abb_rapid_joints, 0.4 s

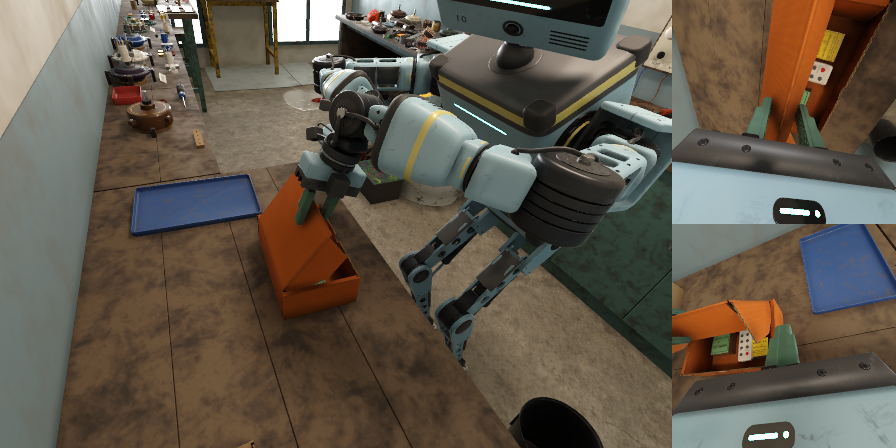R joints 113 35 -86 126 32 -88 92, 554 -96 143, 80 7 -60, 1 -99 -11, 0. L joints 131 23 -93 90 81 -82 -26, 607 81 158, 35 -1 -94, -93 6 -35, 35. Torso joints 355. Base. Camera 800 556 574, -36 -68 -64, -91 41 7
T_ROB_R: MoveAbsJ [113.4,34.8,-85.9,125.7,32.0,-88.4,92.1], vmax, fine, tool0;
T_ROB_R: g_MoveTo 0.0;
T_ROB_L: MoveAbsJ [131.2,23.0,-93.2,90.1,80.8,-82.2,-25.6], vmax, fine, tool0;
T_ROB_L: g_MoveTo 34.8;
Set_torso [355.2];
Set_base [0.0,0.0,0.0];

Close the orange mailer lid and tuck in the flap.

T_ROB_R: MoveAbsJ [114.3,39.1,-72.1,108.8,72.9,-75.7,74.9], vmax, fine, tool0;
T_ROB_L: MoveAbsJ [127.4,29.6,-101.0,113.5,48.0,-76.2,-1.5], vmax, fine, tool0;
T_ROB_L: g_MoveTo 34.2;
Set_base [0.1,0.0,0.0];
